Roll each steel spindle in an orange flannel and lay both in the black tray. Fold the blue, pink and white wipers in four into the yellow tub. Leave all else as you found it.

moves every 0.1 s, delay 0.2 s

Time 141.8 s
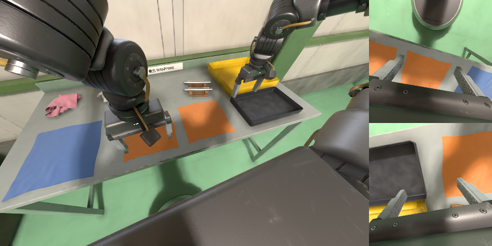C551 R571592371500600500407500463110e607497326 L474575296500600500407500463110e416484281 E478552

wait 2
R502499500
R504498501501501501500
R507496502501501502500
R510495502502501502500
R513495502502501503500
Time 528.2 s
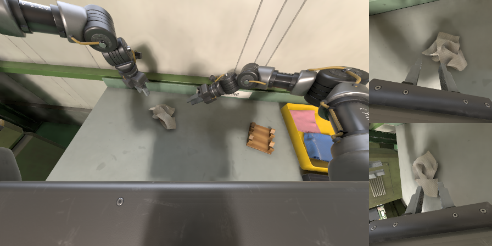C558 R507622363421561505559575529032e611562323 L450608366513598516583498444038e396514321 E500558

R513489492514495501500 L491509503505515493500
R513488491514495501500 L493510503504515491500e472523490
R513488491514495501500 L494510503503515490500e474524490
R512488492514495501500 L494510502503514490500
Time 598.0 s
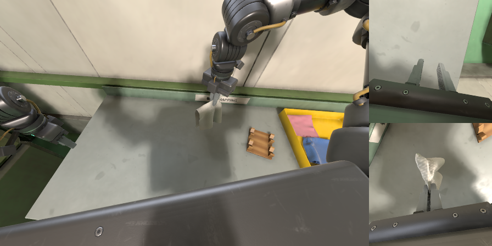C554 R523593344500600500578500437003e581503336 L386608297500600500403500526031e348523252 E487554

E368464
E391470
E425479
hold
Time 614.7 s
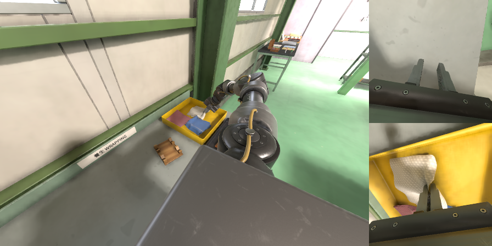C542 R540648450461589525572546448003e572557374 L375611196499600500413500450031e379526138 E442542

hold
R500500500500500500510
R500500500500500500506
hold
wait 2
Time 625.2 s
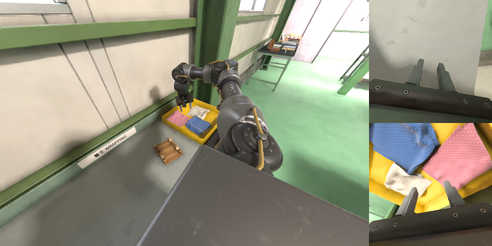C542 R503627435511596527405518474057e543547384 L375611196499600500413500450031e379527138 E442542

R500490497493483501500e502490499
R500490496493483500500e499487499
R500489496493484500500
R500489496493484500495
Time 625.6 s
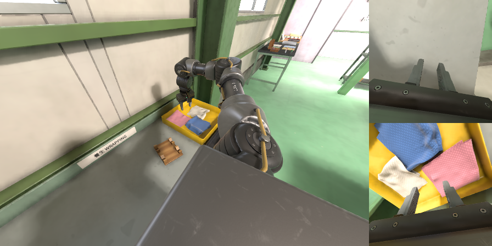C542 R503623433505598518414513450053e545544383 L375611196499600500413500450031e379527138 E442542

R500489497492483500500
R500490497493483500500
R500491497493485500500
R500491497494487500500
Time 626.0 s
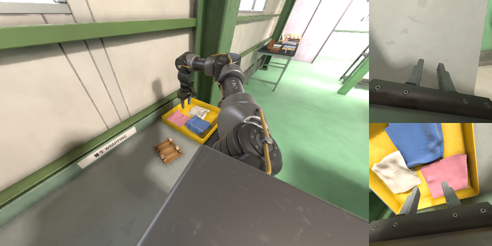C542 R503618432501600508429507430048e543541383 L375611196499600500413500450031e379527138 E442542

R500493497495489500500
R501495498497492500497
R500497499499496500497
R500499500500499500497
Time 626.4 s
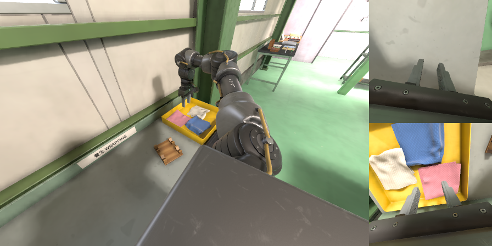C542 R503615431500600501443500418048e540538383 L375611196499600500413500450031e380527138 E442542

R500500500
hold
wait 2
B497500500
B489500500
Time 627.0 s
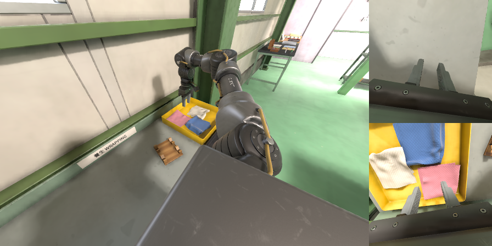C542 R503615431500600500445500417045e539538383 L375611196499600500413500450031e379527138 E442542

B478500500
B466500500
B455500500
B446500500
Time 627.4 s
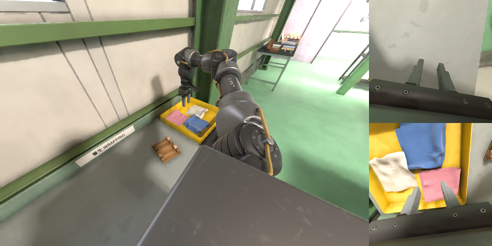C542 R504615430500600500445500417045e539538383 L376611196500600500413500450031e379527138 E442542

B440500499
B437500499
B434500499
B434500500
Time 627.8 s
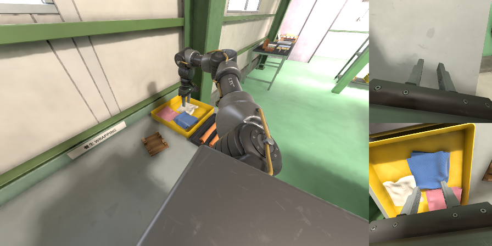C542 R503615431500600500445500417045e536538385 L375611196500600500413500450031e377527139 E442542

B436500500
B442500500
B448500500
B456500500
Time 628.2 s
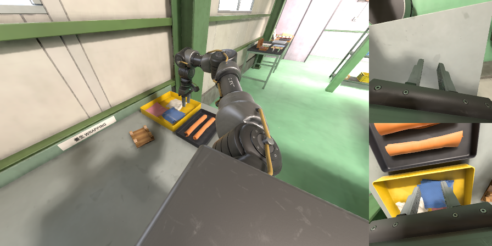C541 R503614431500600500445500417045e536538385 L375611196499600500413499450031e376527140 E442542

B467500500
B479500500
B491500499
B499500496
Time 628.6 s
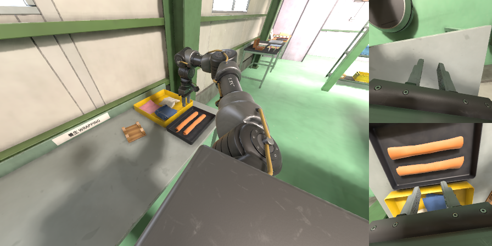C541 R503614431500600500445500417045e537538384 L375611196499600500413499450031e378527139 E442542

B504500489
B506500479
R503500500 B508500470
L501499501 B510500461
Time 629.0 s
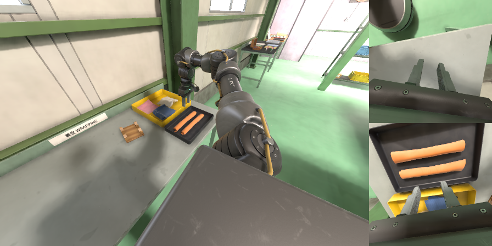C542 R503615431500600500445500417045e539538383 L375611196500600500413500450031e381527136 E442542

B512500453
R500501501 B514499446
B515499440
L500500501 B517499435
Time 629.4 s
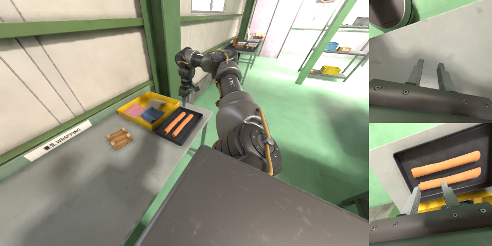C542 R503615431500600500445500417045e537538383 L375611196499600500413500450031e382527135 E442542

B519499429
R501500500 B520499424
L500500501 B520498421
B521498419
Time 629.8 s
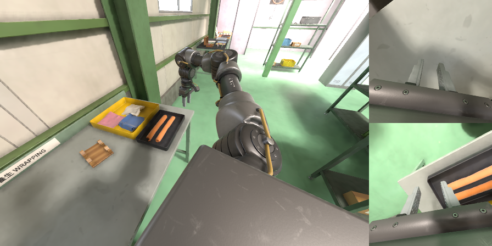C542 R504615431500600500445500417045e536538383 L375611196499600500413500450031e383527134 E442542

B522498418
R501500500 B521498418
B521498417
B521498420
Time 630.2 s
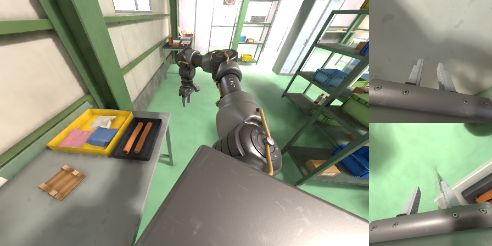C542 R504615431500600500445500417045e536538383 L375611196500600500413500450031e383527133 E442542

B521498422
B520498425
B518499432
B517499436
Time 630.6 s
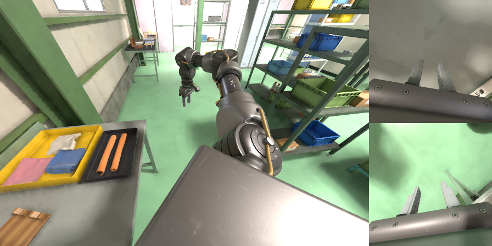C542 R504615430500600500444500417045e537538383 L375611196500600500413500450031e383527134 E442542

R500499499 B515499441
B513499447
R499500500 B511499456
B510499463
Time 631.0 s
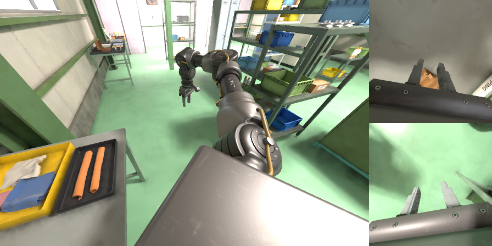C542 R504615430500600500444500417045e538538383 L375611196500600500413500450031e382527135 E442542

R499499499 L500500498 B507499472
L500500498 B505499481
R499499499 B502499490
R499499499 L501500498 B501499498
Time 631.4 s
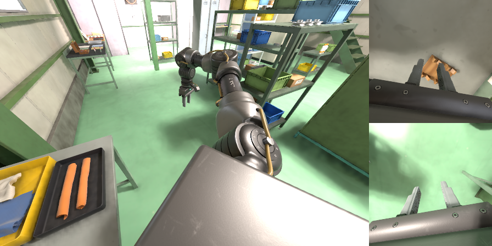C542 R504615430500600500445500417045e539538383 L375611196500600500413500450031e380527137 E442542

B502499507
L500500499 B505499517
B507500527
R497500500 B509500537
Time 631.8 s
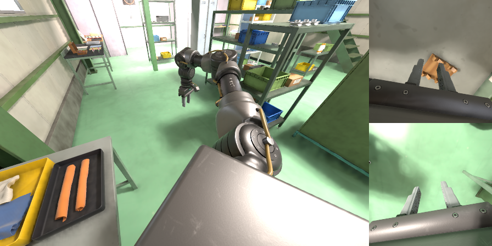C542 R503615431500600500445500417045e540538383 L375611196499600500413499450031e379527138 E442542

L499500499 B511500544
R498499499 L500500498 B513500552
B515500559
B517500566
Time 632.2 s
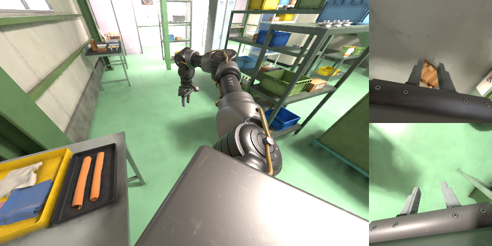C542 R503615430500600500445500417045e542538382 L375611196499600500413499450031e378527140 E442542

R499500500 B518501573
B520501579
L499501498 B521501582
B521501585
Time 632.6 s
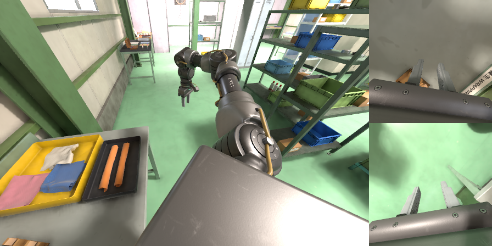C542 R502615430500600500445500417045e544538381 L375611195499600500413499450031e378527140 E442542

R499499500 L500500499 B521502589
B522502590
B523502588
B523502586
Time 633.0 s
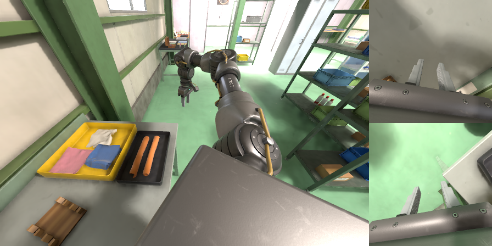C542 R502615430500600500445500417045e544538381 L375611195499600500413499450031e378527141 E442542

B521502584
B520502581
B520502577
R501499499 B518502570
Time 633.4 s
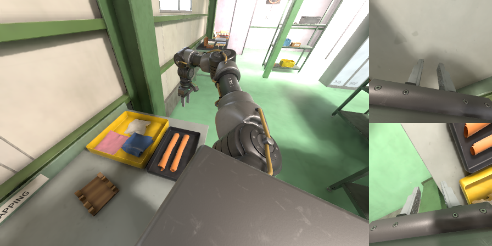C542 R502615430500600500445500417045e544537381 L376611195500600500413500450031e378527140 E442542

B517501565
B515501557
R502500500 B513501550
L501499501 B511501542
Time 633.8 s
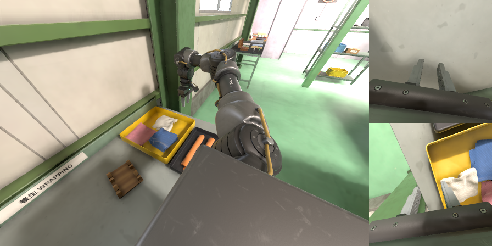C542 R502615431500600500445500417045e542537382 L375611195500600500413500450031e379527139 E442542

B509501532
R502500500 B506501523
B504501514
R503500500 L501500501 B502501506
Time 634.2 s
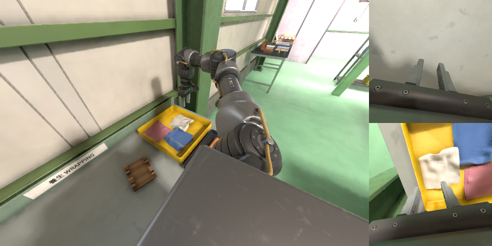C542 R503615431500600500445500417045e540538383 L376611196500600500413500450031e379527138 E442542

hold
hold
hold
hold
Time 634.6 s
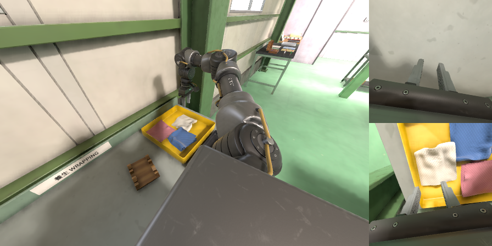C542 R503615431500600500444500417045e539538383 L375611196499600500413500450031e379527138 E442542

R496506501 B500500500
R492513502500501500500
R487520504
R484525505500501500497
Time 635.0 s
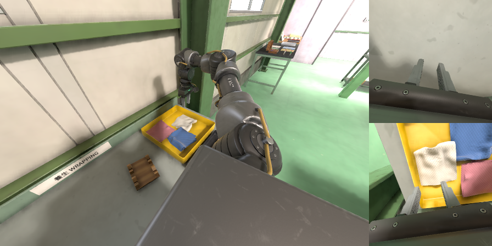C542 R502616431500600500444500417045e538538383 L375611196499600500413500450031e379527138 E442542

R482527505500502500497
R483527505
R484527505500501500500
R485528504500501500500
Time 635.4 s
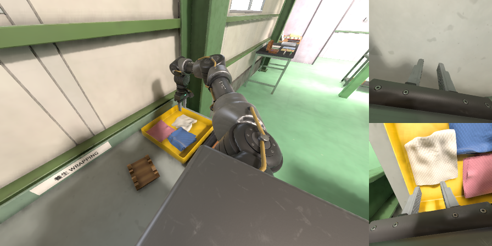C542 R495627433500600500442500418042e530543384 L375611196499600500413500450031e379527138 E442542

R489530503
R493531502
R497529501
R498525500
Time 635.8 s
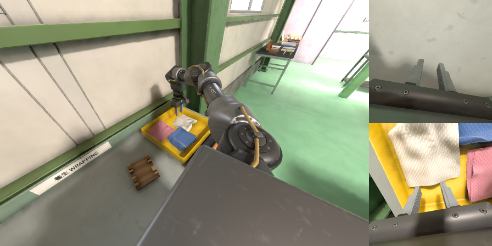C542 R490639434501600500441500419042e520550384 L375611196499600500413500450031e380527138 E442542

R500520500
R499515500
R500508500
hold
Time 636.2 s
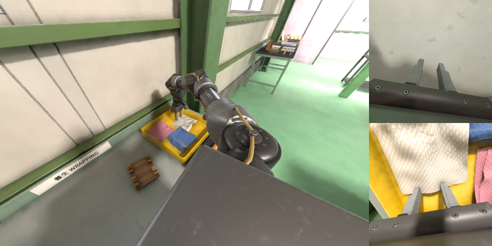C542 R489649434500600500442500419042e516557383 L375611196499600500413500450031e379527138 E442542

hold
hold
hold
R500502500500501500500
R500505500
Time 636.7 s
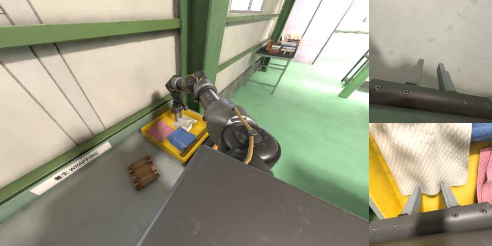C542 R489651434500600500442500419042e516559383 L375611196499600500413500450031e379527138 E442542

R500505500
R500503500
hold
hold
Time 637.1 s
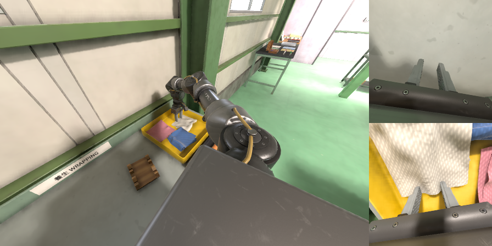C542 R489651435500600500441500419042e516559383 L375611196499600500413500450031e379527138 E442542

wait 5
R500502500500500500494
hold
hold
R500503500
R501503500500500500494
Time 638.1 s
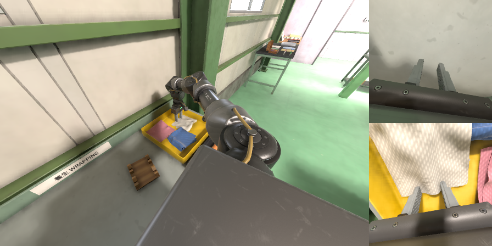C542 R489652435500600500441500419040e515560383 L375611196499600500413500450031e379527138 E442542

hold
R501502501500500500493
hold
R500503500500500500494
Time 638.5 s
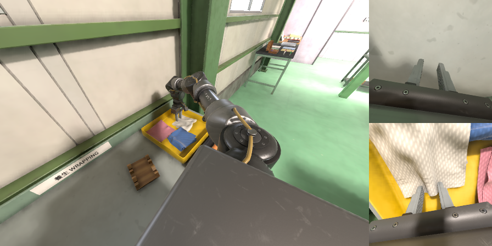C542 R489652435500600500441500419030e516560383 L375611196499600500413500450031e379527138 E442542

hold
R501503500500500500493
hold
R501503501500500500494
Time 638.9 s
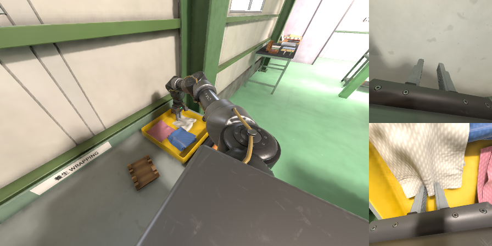C541 R489651435500600500441500419019e516560383 L375611196499600500413500450031e379527138 E442542

hold
R501503500500500500494
R501503500500500500494
R501503501500500500495
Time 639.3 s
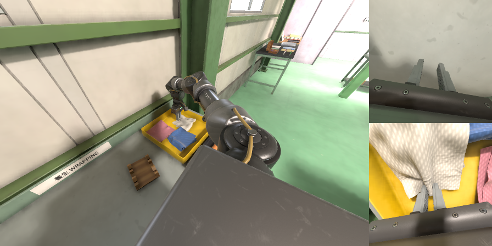C542 R489651435500600500441500419012e516560383 L375611196499600500413500450031e379527138 E442542

R501503500500500500495
R501503500500500500495
hold
hold
